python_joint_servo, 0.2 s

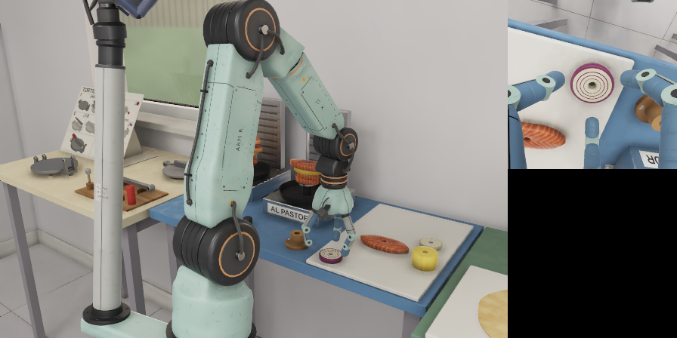R joints 20 -1 132 6 39 -89, 290 -107 48, 1 1 -100, 43 90 1, 68, tips 0 -41 146, 37 21 146, -37 21 147. Torso joints 194. Base. Camera -677 -420 580, 84 45 -32, 46 -89 -2
arm.servo_j([0.350, -0.022, 2.302, 0.112, 0.686, -1.555])
arm.gripper.move(0.068)
arm.move_thumb(0.000, -0.041, 0.146)
arm.move_index(0.037, 0.021, 0.146)
arm.move_middle(-0.037, 0.021, 0.147)
torso.move(0.194)
base.move(0.000, 0.000, 0.000)

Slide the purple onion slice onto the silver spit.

arm.servo_j([0.347, 0.012, 2.319, 0.118, 0.634, -1.561])
arm.gripper.move(0.059)
arm.move_thumb(0.000, -0.037, 0.146)
arm.move_index(0.033, 0.019, 0.146)
arm.move_middle(-0.032, 0.019, 0.147)
